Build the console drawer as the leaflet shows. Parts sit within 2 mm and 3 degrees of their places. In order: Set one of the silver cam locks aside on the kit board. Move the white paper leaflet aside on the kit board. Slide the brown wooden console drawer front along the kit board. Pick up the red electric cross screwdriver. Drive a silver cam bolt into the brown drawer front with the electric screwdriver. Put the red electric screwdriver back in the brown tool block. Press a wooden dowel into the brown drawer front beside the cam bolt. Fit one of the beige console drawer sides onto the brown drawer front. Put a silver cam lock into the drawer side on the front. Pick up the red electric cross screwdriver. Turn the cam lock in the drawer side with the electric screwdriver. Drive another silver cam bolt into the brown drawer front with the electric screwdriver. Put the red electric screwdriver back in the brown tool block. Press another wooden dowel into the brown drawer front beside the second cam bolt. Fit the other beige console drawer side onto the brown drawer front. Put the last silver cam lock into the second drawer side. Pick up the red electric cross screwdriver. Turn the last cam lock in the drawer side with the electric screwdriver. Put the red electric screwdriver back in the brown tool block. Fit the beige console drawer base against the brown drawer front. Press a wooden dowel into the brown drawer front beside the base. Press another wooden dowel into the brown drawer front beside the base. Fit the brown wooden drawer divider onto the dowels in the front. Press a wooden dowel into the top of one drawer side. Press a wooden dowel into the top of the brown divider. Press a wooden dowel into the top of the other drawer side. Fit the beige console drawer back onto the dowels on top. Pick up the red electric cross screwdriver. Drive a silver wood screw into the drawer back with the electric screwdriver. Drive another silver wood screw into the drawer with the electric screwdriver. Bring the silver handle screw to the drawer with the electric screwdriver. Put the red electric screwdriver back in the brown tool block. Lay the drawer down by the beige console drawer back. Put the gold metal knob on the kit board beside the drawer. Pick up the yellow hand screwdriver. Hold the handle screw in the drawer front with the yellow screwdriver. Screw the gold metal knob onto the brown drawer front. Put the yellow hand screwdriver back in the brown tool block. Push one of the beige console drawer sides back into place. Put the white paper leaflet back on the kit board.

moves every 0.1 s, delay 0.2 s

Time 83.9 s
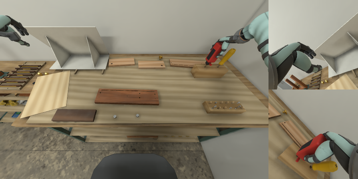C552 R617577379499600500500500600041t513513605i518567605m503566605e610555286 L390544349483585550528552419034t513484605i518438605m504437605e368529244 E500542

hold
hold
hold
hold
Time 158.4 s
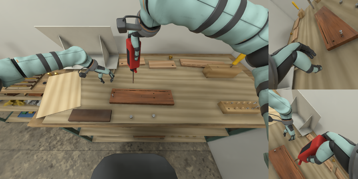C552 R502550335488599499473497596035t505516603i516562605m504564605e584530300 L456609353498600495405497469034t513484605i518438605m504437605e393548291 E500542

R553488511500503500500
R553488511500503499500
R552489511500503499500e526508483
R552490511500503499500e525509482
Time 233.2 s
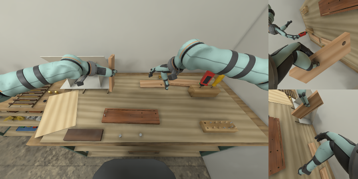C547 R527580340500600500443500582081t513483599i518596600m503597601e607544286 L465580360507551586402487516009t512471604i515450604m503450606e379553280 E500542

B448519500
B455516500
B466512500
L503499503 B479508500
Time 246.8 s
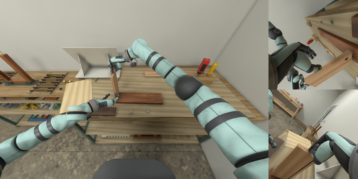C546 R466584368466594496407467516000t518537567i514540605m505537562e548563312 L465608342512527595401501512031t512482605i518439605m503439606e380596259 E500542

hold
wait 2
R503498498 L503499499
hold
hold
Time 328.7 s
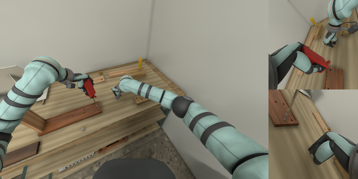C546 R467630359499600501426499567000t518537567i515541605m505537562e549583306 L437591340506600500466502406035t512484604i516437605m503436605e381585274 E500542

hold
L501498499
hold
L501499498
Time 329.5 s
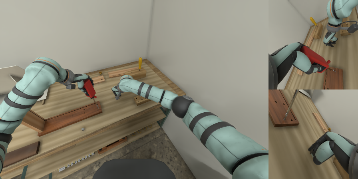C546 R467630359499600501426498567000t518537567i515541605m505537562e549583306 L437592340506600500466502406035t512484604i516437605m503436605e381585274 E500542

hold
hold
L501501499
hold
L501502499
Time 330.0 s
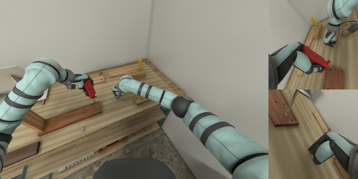C546 R467630359499600501426498567000t518537567i515541605m505537562e549583306 L437592340506600500466502406035t513484604i516437605m503436605e381585274 E500542

hold
hold
hold
hold
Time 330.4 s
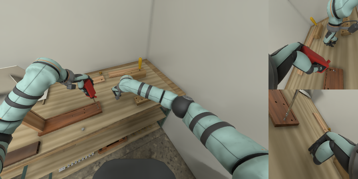C546 R467630359499600501426498567000t518537567i515541605m505537562e549584306 L437592341506600500467502406035t514484604i516437605m503436605e381585274 E500542

hold
hold
hold
hold
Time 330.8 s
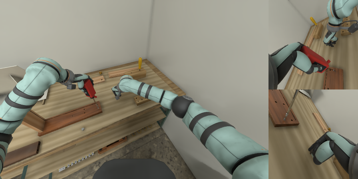C546 R467630359499600501426498567000t518537567i515541605m505537562e549583306 L437592341506600500467502406035t514484604i515437605m503437605e381585274 E500542

hold
Lt503455477m500513496
hold
hold
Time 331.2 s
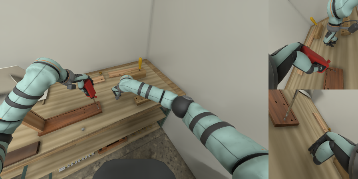C546 R467630359499600501426498567000t518537567i515541605m505537562e549583306 L437592341506600500467502406035t514484604i515437605m503437605e381585274 E500542

hold
hold
hold
hold
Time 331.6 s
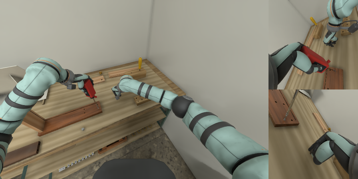C546 R467630359499600501426498567000t518537567i515541605m505537562e549583306 L437592341506600500467502406035t514484604i515437605m502437605e381585274 E500542

Lt502455477
hold
hold
hold
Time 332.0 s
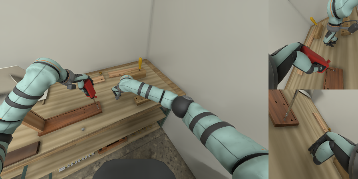C546 R467630359499600501426498567000t518537567i515541605m505537562e549583306 L437592341506600500467502406035t514484604i515437605m502437605e381585274 E500542

hold
hold
Lt502455477
hold
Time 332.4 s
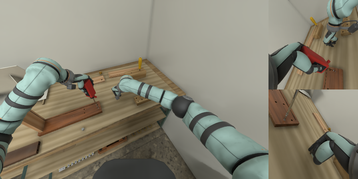C546 R467630359499600501426498567000t518537567i515541605m505537562e549583306 L437592341506600500467502406035t513484604i515437605m502437605e381585274 E500542

hold
hold
hold
Lt502455478
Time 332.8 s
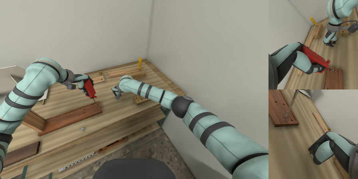C546 R467630359499600501426498567000t518537567i515541605m505537562e549583306 L437592341506600500467502406035t513484604i515437605m502436605e381585274 E500542

hold
hold
L501502499
L501504499
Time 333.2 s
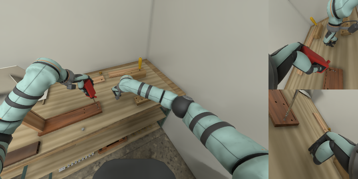C546 R467630359499600501426498567000t518537567i515541605m505537562e549583306 L437592341506600500467502406035t512484604i515437605m502436605e381585274 E500542

L501505499
L501506499
hold
L500507500
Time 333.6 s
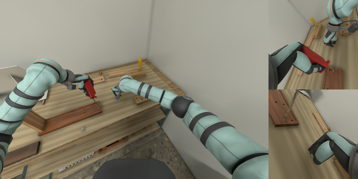C546 R467630360499600501426498567000t518537567i515541605m505537562e548584307 L437592341506600500467502406035t512484604i515437605m502436605e381586274 E500542

Lt501455478
Lt506456478m502515495
L500507499
hold
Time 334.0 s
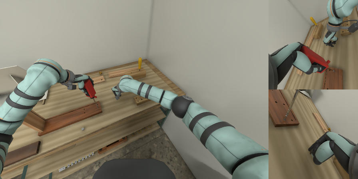C546 R467630360499600501426498567000t518537567i515541605m505537562e548584307 L437593341506600500467502406035t512484604i515437605m502436605e381586274 E500542

L501507499
hold
hold
hold
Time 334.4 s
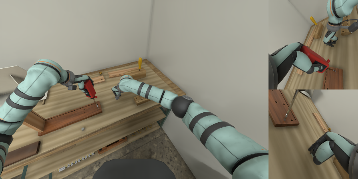C546 R467630360499600501426498567000t518537567i515541605m505537562e548583307 L437593341506600501467503406035t517484604i515437605m502438604e381586274 E500542

L501507499
hold
hold
L501507499
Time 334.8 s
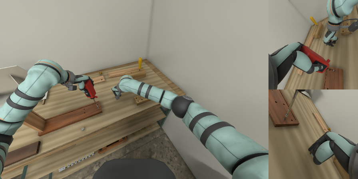C546 R467630360499600501426498567000t518537567i515541605m505537562e548584307 L437593341506600501467503406034t518484604i515437605m502438604e381587274 E500542

hold
hold
L501507499
hold
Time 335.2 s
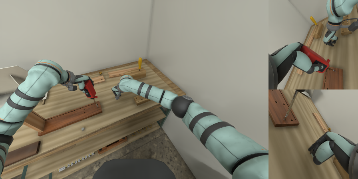C546 R467630360499600501426498567000t518537567i515541605m505537562e548583307 L437594341506600501467503406034t518484604i515437605m502438604e381587273 E500542

L501507499
hold
L501507499
hold
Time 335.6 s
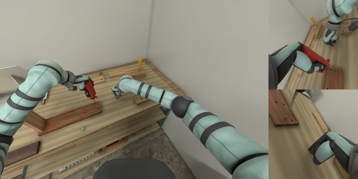C546 R467630360499600501426498567000t518537567i515541605m505537562e548584307 L436594341506600501467503406034t519484604i515437605m502438604e381587273 E500542

L501507499
L501508499
hold
L501507499
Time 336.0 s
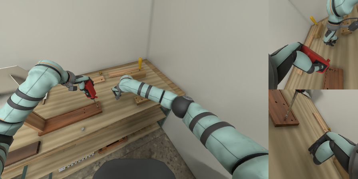C546 R467630360499600501426498567000t518537567i515541605m505537562e548584307 L436594341506600501467503405034t519484604i514437605m502438604e381587273 E500542

hold
hold
L502507499
hold
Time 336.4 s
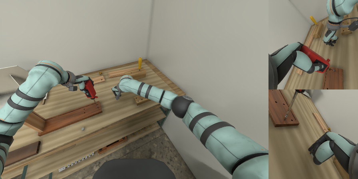C546 R467630360499600501426498567000t518537567i515541605m505537562e548583307 L436594341506600501468503405034t521484604i514437605m502439604e381587273 E500542

L501508499
hold
hold
Lt498456478
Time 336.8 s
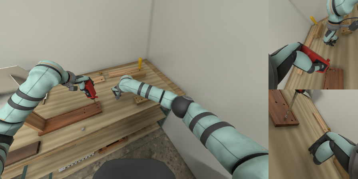C546 R467630360499600501426498567000t518537567i515541605m505537562e548583307 L436594341505600501468503405033t521484604i514437605m502439604e381587274 E500542

hold
hold
hold
L502507498
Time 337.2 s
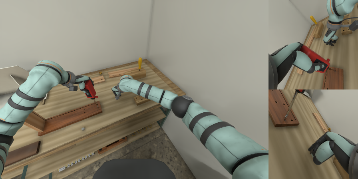C546 R467630360499600501426498567000t518537567i515541605m505537562e548584307 L436594341505600501468503405033t522484604i514437605m502439604e381587273 E500542

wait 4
L501508499
hold
hold
hold
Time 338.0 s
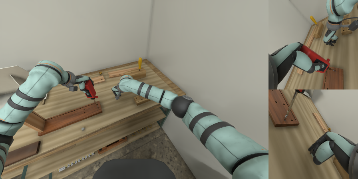C546 R467630360499600501426498567000t518537567i515541605m505537562e548583307 L436594341505600501468503405033t522484604i514437605m502439604e381587273 E500542

hold
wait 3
R514496501504503503500 L502501499
R528492502509506505500 L502493499
R537490501511508507500 L502484499
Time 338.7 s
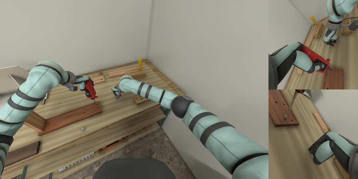C546 R469630360497600504427495568000t518537567i515541605m505537562e552584306 L437594341505600501468503405033t522484604i514437605m502439604e381587273 E500542

R542488500513510508500 L502474498
R543487499514510508500 L503464500500502500500e499477514
R542488499513509508500 L504455504500503500500e502472520
R541490500513510508500 L504450509500504500500e505468523
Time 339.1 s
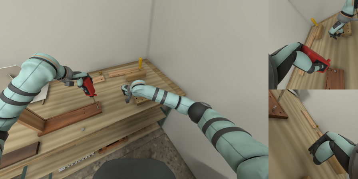C546 R484626361489597521437477574000t518537567i515541605m505537562e568590302 L437587340506600500466502406034t520484604i515437605m502439604e380582274 E500542

R541490501513510508500 L505449513500505500500e508465524
R541490502514510509500 L507449516500507500500e514468526
R542491502514510508500 L508451520500509500500t500456478
R542490501514510508500 L511459528500512500500
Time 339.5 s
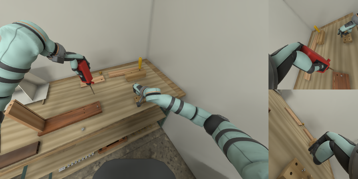C546 R503620362481588544454452575000t518537567i515541605m505537562e587600289 L439563347506600499458501409034t520484604i515437605m502439604e383564287 E500542

R541490501514510508500 L513468536501515500500
R541491502513510508500e513517468 L515482542501516500500
R538491502513510508500e508517470 L515496544501517500500
R532493502511508507500 L515511542501517500500
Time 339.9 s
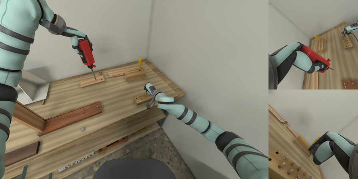C546 R519616364479576561470435570000t518537567i515541605m505537562e593606278 L443550360506600497442501418034t521484604i515437605m502439604e392556297 E500542

R523495501508506504500 L514524538501515500500
R512497500504504502500 L511531530501513501500
L508535523501510501500
R500498498501500500500 L505537517501507500500t501456478
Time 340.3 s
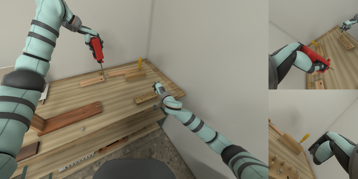C546 R531613365480565573483424563000t518537567i515541605m505537562e596612265 L449558379505600495422501437034t521484604i515437605m502439604e414553308 E500542

L504537513501506500500
R500499499 L503531510501504501500
L502521506501502501500
L501510502501501500500
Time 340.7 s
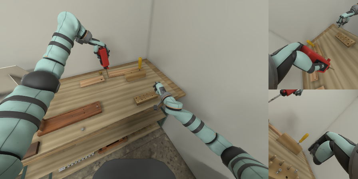C546 R531613365480564574483424562000t518537567i515541605m505537562e596613265 L452574386504600495417501445034t522484604i515437605m503439604e421557310 E500542

hold
hold
L500498497
hold
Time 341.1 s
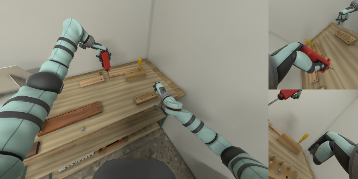C546 R531613365480564574483423562000t518537567i515541605m505537562e596613265 L452577387504600495416501446034t522484604i515437605m503439604e422557311 E500542

hold
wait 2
R499498499
L499497497
R499498499
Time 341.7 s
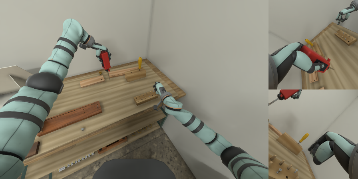C546 R531613365480564574483424562000t518537567i515541605m505537562e596613265 L452577387504600495416501445034t522484604i515437605m503439604e422558310 E500542

hold
hold
hold
B504499497
B514497488
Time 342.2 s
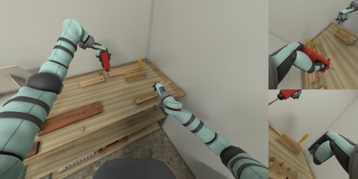C546 R531613365480564574483424562000t518537567i515541605m505537562e595613265 L452577387504600495416501445034t522484604i515437605m503439604e421558310 E500542

B528494477
L503501504 B539491468
B547490462
B549489460
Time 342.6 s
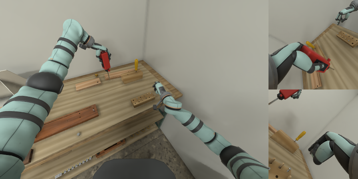C546 R531612367481564574483423562000t518537567i515541605m505537562e596613269 L452576388505600496416502445033t522484604i515437605m503439604e423558313 E500542

B545490463
B535492471
R500494491 B522495481
B509498492
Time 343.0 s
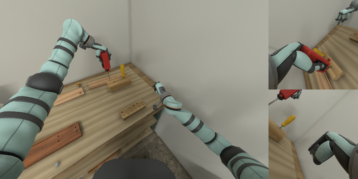C547 R531614364480565573483424563000t518537567i515541605m505537562e594612262 L452578386504600495416501445033t522484604i515437605m503439604e420558305 E500542

hold
hold
Lt501456478m501513495
hold
